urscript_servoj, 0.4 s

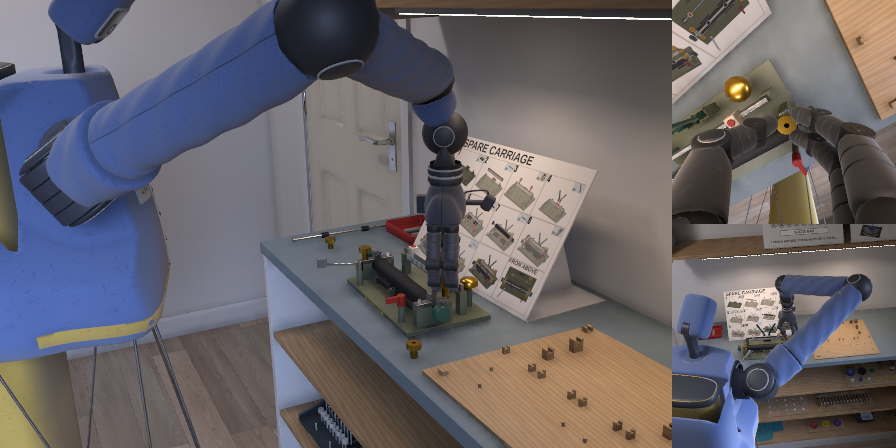R joints 125 43 -123 117 -71 18 -86, 687 -250 94, 0 1 -100, -40 -91 -1, 14, tips 0 -19 176, 15 17 177, -15 18 177. Torso joints 588. Base. Camera 323 -1454 597, 13 94 -30, 99 -15 -5
servoj([2.1759, 0.7428, -2.1394, 2.0350, -1.2472, 0.3213, -1.5055])
rq_move(231)
set_thumb([0.000, -0.019, 0.176])
set_index([0.015, 0.017, 0.177])
set_middle([-0.015, 0.018, 0.177])
set_torso([0.588])
set_base([0.000, 0.000, 0.0000])

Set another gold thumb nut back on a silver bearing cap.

servoj([2.1457, 0.7579, -2.0941, 2.0285, -1.2873, 0.3080, -0.7291])
rq_move(255)
set_thumb([0.000, -0.013, 0.174])
set_index([0.015, 0.013, 0.176])
set_middle([-0.015, 0.013, 0.176])
set_base([0.000, 0.000, 0.0001])
